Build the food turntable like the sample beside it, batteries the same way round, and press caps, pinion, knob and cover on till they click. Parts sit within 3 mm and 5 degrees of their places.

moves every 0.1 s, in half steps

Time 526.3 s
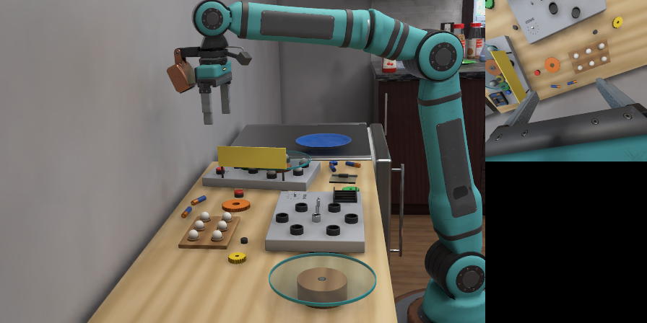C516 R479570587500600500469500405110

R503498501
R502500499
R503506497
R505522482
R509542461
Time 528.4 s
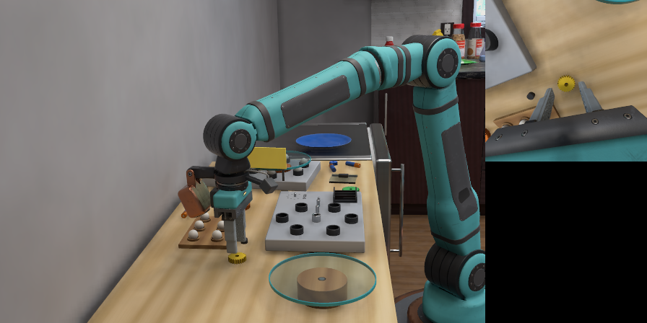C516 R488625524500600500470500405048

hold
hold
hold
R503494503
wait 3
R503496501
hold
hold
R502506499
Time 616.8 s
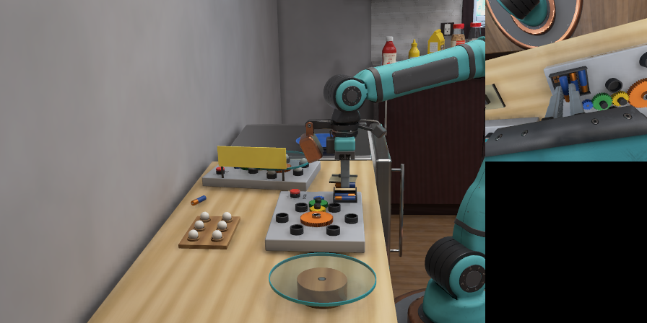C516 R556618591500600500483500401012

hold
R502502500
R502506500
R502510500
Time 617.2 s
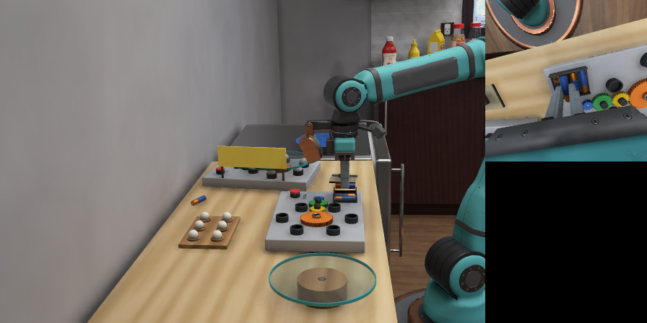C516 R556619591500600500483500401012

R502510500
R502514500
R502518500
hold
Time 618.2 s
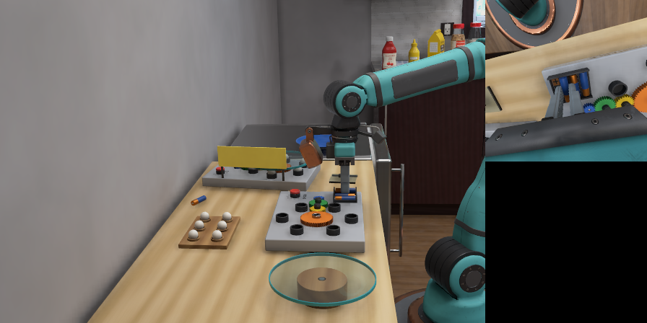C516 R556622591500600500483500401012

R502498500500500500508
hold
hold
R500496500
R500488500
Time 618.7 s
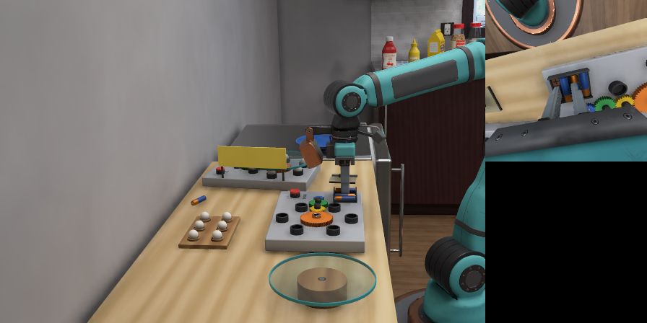C516 R556622591500600500483500401020

R500478500
R502478498
R502482498
R502492498
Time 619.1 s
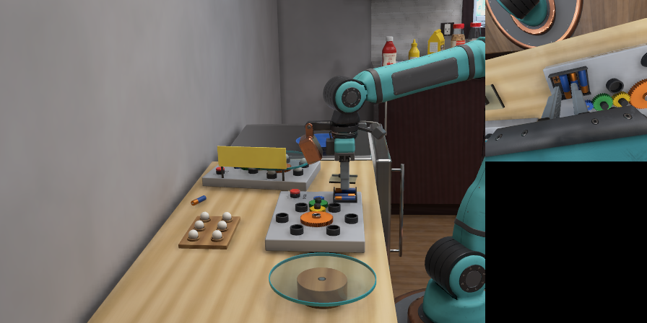C516 R556619591500600500483500401020

R502498500500500500480
hold
R502502500
R502508500
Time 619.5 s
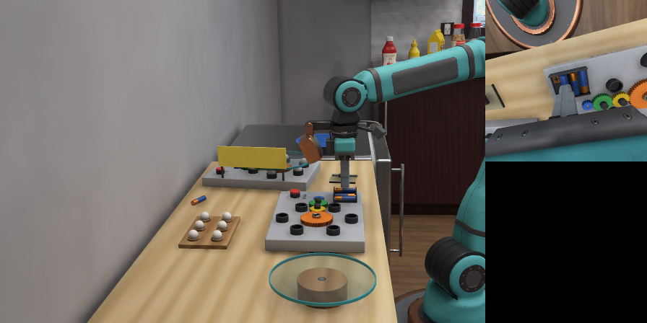C516 R556619591500600500483500401000

R502516500
R502520500
R502520500
R500522500
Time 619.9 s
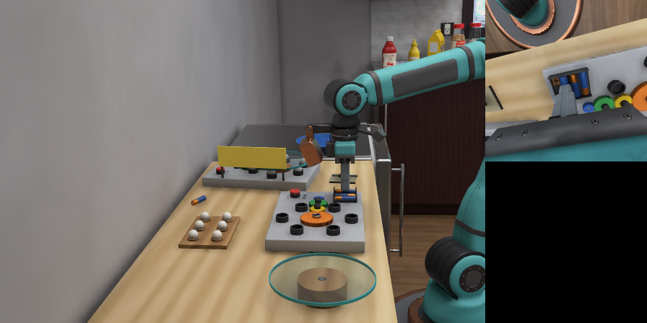C516 R556621591500600500483500401000

R500522500
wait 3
R502506500
R500498500
R496492501500504500500
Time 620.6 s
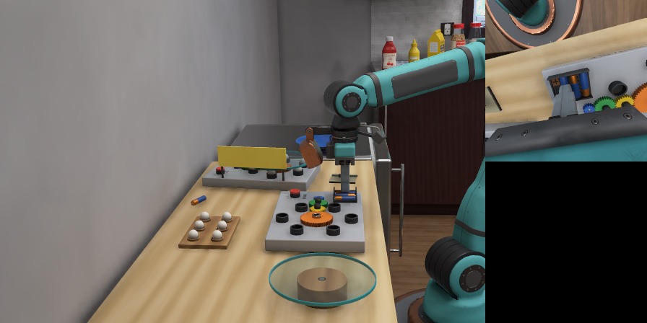C516 R556622591500600500483500401000

R486484502500510500500
R467476506498522500500
R441470511496536503500
R408470521497556503500
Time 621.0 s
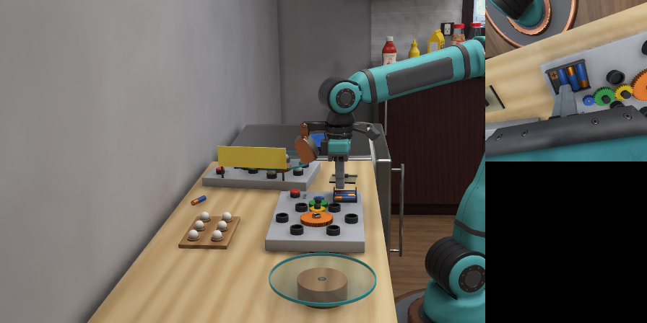C516 R553620592500600500476500403000

R379474528495574504500
R355482534495590504500
R342490536494598505510
R335496538494602506508
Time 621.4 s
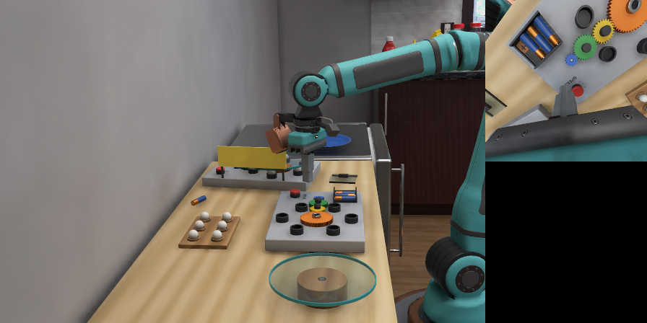C516 R530616597497600497433496426001

R334498540495602507512
R332498540496602507500
R334498540499602509507
R333500541501602509500
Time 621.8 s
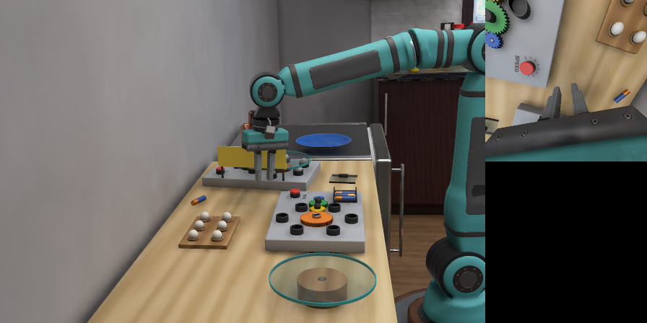C516 R505616603493600497406492468020

R337504541502602509504
R341512542501600510500
R351520540502594510500
R374530534501580508500
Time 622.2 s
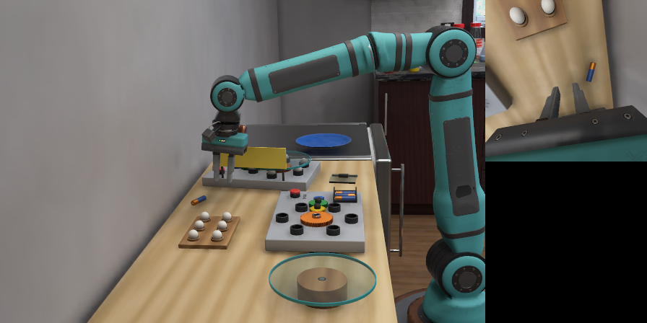C516 R475617610488599504406487531024

R401534527502562506500
R436530519502542504500
R465522511502524503500
R484512505
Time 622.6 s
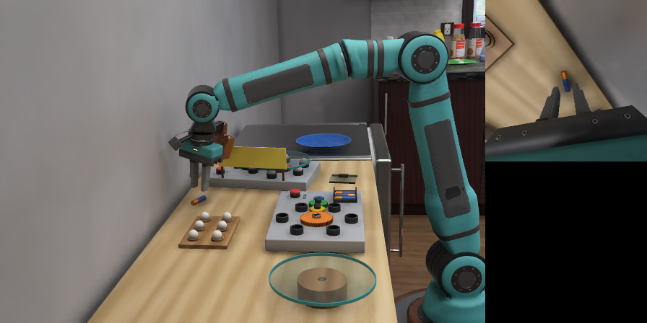C516 R462623614488599509419485556024

R496504501501504502500
hold
hold
hold
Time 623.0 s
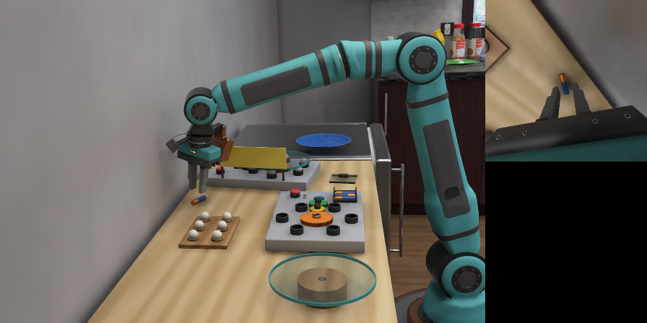C516 R461624614487599510421484559024

hold
hold
R502496503
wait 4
R503508500
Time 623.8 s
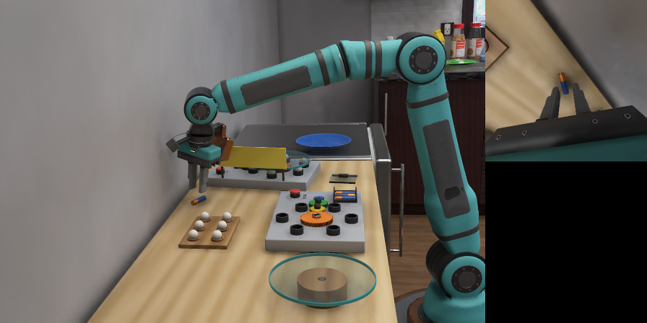C516 R461624614487599510421484559024

R503518500
R503530500
R503534500
R503532500
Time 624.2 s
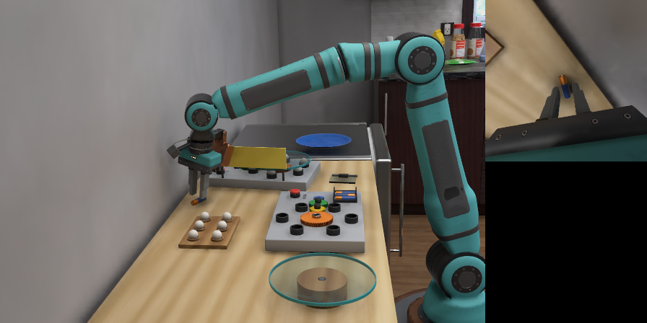C516 R461628614487599510421484559024

R503524500
R501514502
R501506502498500501475
hold
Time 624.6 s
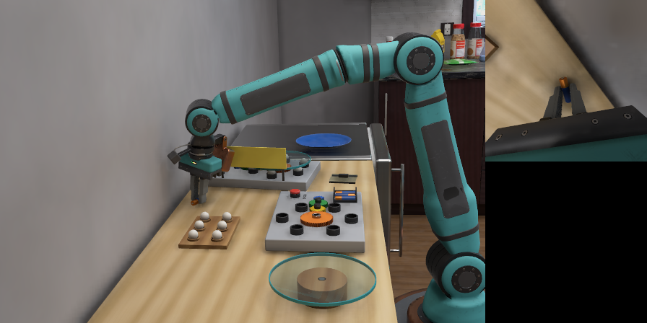C516 R461632614487599510421484559016

hold
R503498500500500500500
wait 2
R507486500500498500500
R514472499500494500500
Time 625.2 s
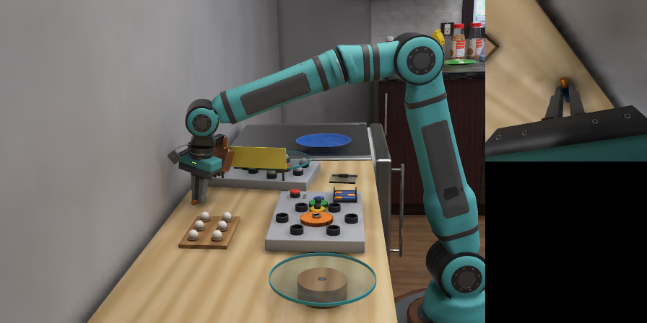C516 R461631614487599509420484558012

R534448495499482498500
R556428489499466498500
R590414482498446497500
R619412476497428495500
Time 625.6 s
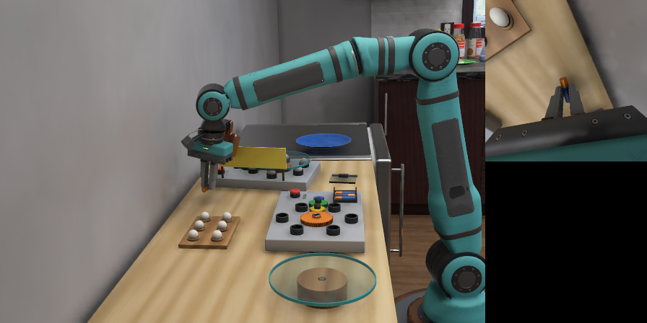C516 R470620612487599506410486541012

R645428471498414492500
R659448469499404492500
R667472467500400492500
R672486468499398492500
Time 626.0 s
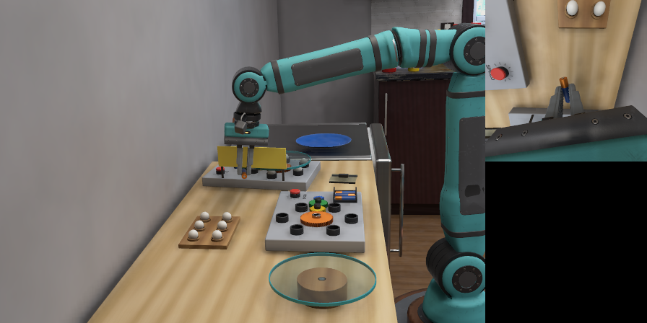C516 R496612607490599499401490489012

R672496467500398492500
R673502468502396490500
R672506468505396491500
R670512467506396492500
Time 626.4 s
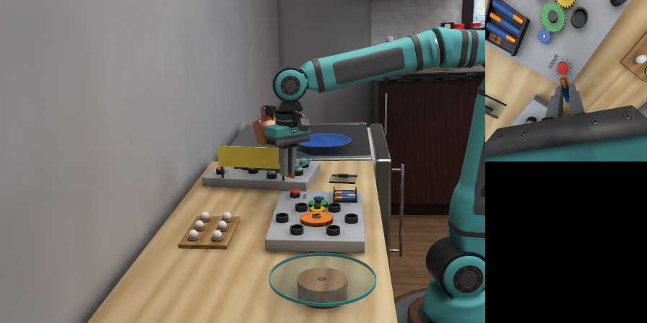C516 R524613601496600497424495435012

R666516470505400494500
R657520472506406494500
R636522477505418496500
R609520482503434498500
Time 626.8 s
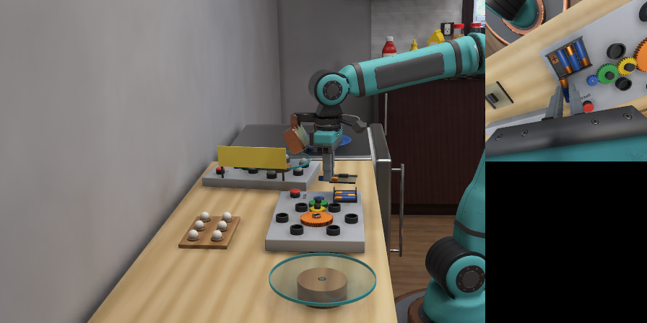C516 R549616597499600499466499406012

R575516488504454498500
R546510492501472497500
R523506494
hold
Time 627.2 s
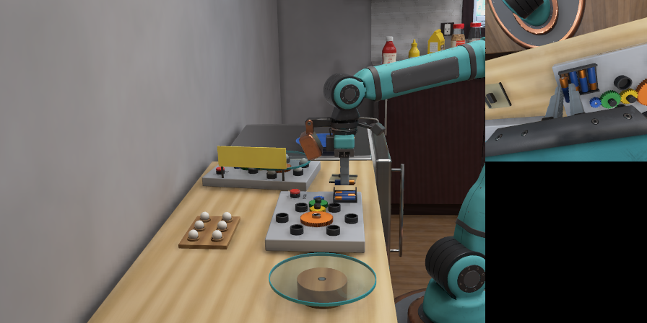C516 R556618596500600500482500402012

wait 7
R500498498
hold
hold
R502502500
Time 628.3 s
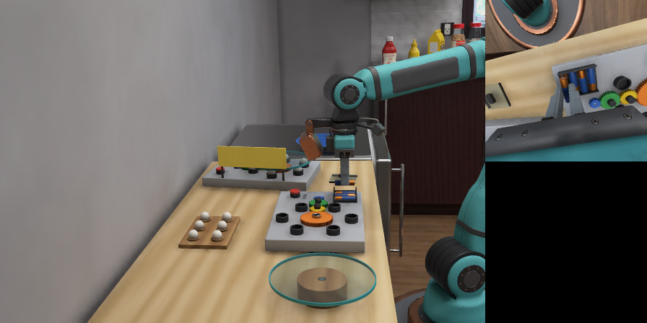C516 R556618595501600500482500402012

R502506500
R502510500
R502512498
R502516498
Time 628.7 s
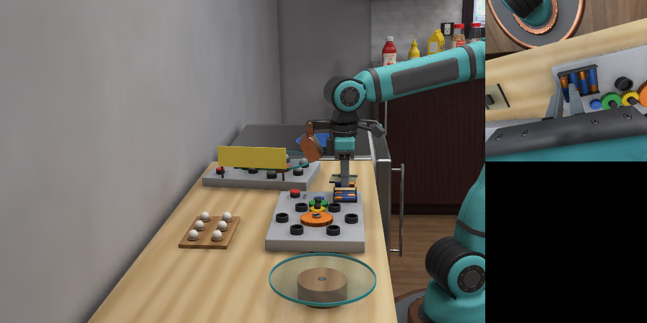C516 R556620595501600500482500402012

R502518500
hold
hold
hold
R500502500
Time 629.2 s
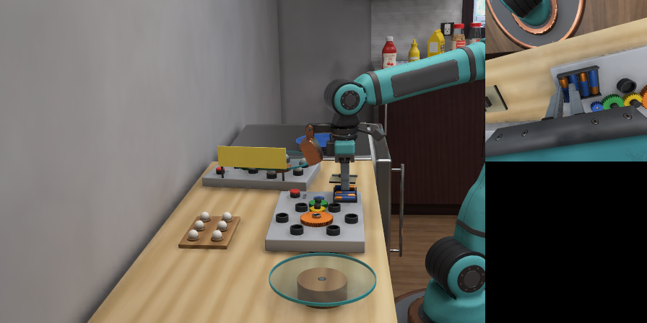C516 R557622595500600500482500402012

R500500500500500500510
R500498500500500500508
hold
hold
R502496500
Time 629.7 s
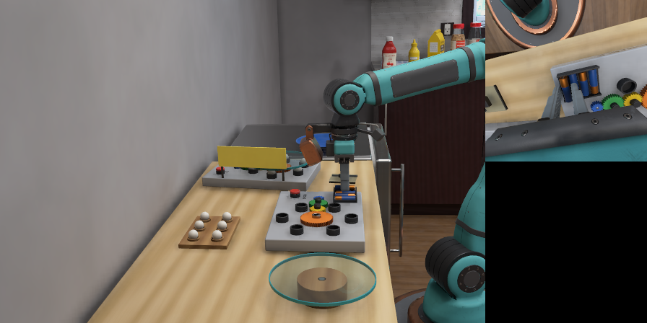C516 R556622595501600500482500402020

R502488500
R502478500
R502478500500500502500
R502484500
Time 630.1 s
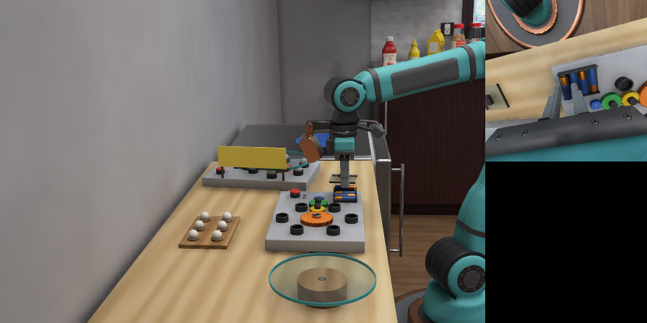C516 R556620595500600500482500402020

hold
R502496500500500500480
R502500498
R502502498
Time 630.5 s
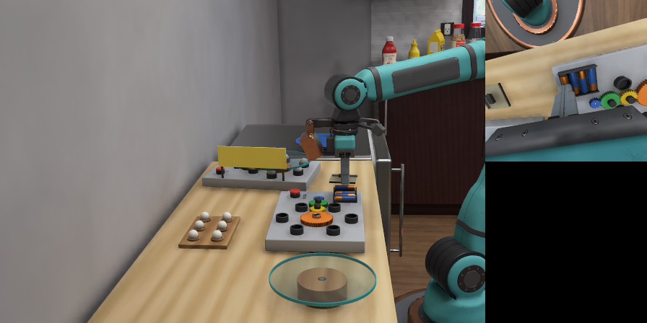C516 R557619595500600500482500402000

R500510498
R500516500
R500520500
R502522500
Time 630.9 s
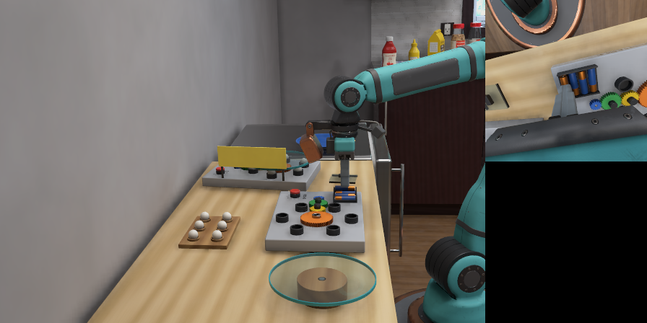C516 R556620595500600500482500402000

R502526500
R502526500
hold
hold
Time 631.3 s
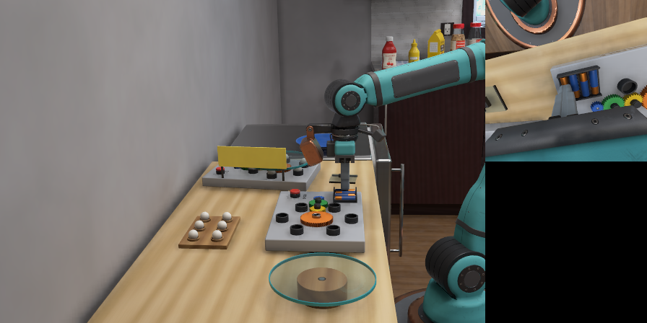C516 R557622595500600500482500402000

hold
R502508500
R502498502
R502490510
R505484526
R509476553500502500500
R514474581502506500500
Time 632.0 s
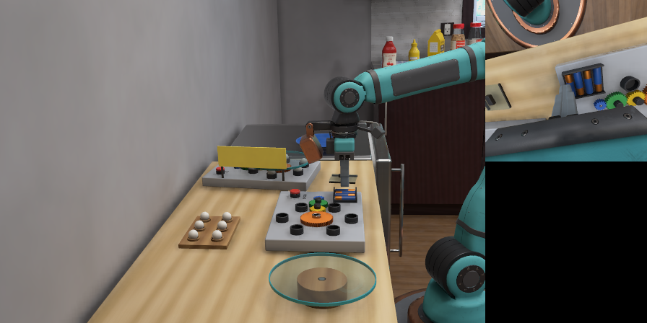C516 R557621598500600499482499402000

R519482606502508500500
R519492623502508500500
R520502631500508500510
R521508635502508500508
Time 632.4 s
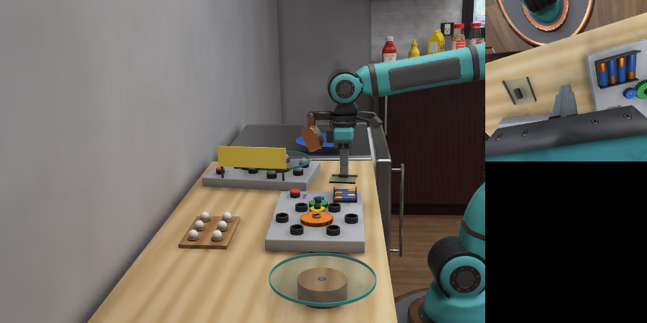C516 R560618617500600499478499402001

R522514634502508500522
R520518627502508500500
R519520615502508500500
R515518589
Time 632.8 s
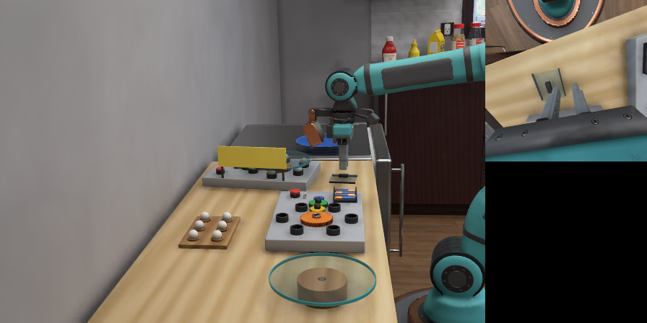C516 R563621638500600499473499404023

R511514563
R507508533
hold
R501500504
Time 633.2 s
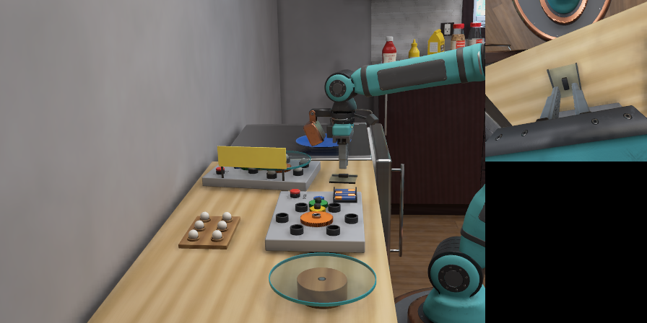C516 R564623646500600499472499404023

hold
hold
R502508499
R502518499
R502530499
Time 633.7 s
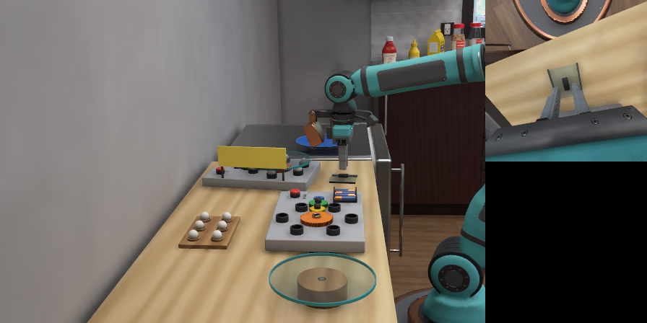C516 R564624646500600500472500404023

R500534500
R500532500
R500524500
R502514499
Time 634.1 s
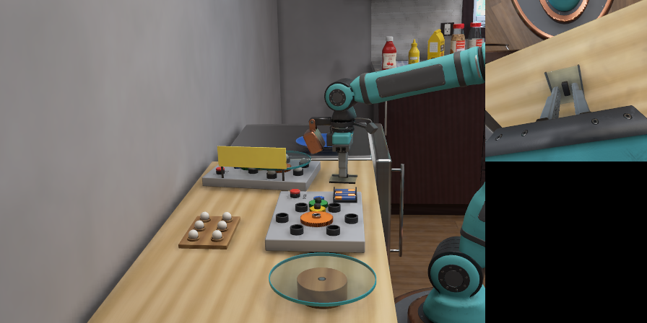C516 R564630646500600500472500404023

R502506499501502502477
hold
hold
R502500499500500500500
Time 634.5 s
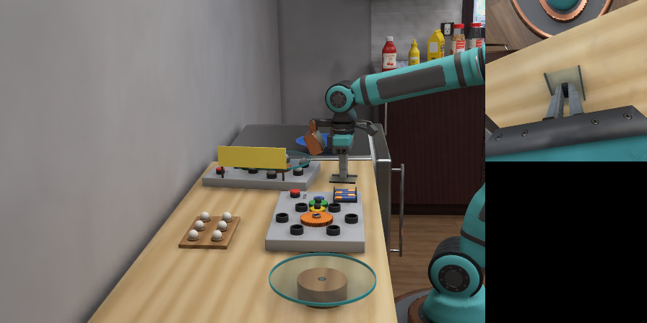C516 R564630646500600500472500404011

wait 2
R501492496500504500500
R500480487500508500500
R496462466500524500500
R492448442500540500500
